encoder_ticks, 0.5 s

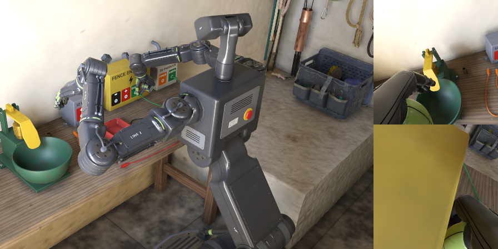R joints 86 14 -107 55 71 -86 143, 628 -179 57, 21 16 -96, -4 -98 -17, 0, tips 15 35 124, 16 56 125, 7 45 63, -10 43 55, -22 42 50. L joints 114 95 -80 131 86 -90 59, 352 371 323, 5 -17 -98, -94 -34 1, 96, tips 15 12 123, 21 -106 124, 4 -106 125, -13 -107 122, -28 -104 102. Torso joints 397. Base. Camera -812 1178 1181, 54 -64 -55, -73 -67 8
3024,2207,828,2679,2853,1073,3676,0,15,35,124,16,56,125,7,45,63,-10,43,55,-22,42,50,3350,3127,1141,3538,3023,1026,2714,96,15,12,123,21,-106,124,4,-106,125,-13,-107,122,-28,-104,102,397,0,0,2048

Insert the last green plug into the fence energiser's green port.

3021,2195,830,2652,2853,1077,3662,0,20,57,116,20,34,115,7,45,63,-11,43,55,-22,42,50,3349,3126,1141,3538,3022,1026,2714,96,15,12,123,21,-106,124,4,-106,125,-13,-107,122,-28,-104,102,397,0,0,2048
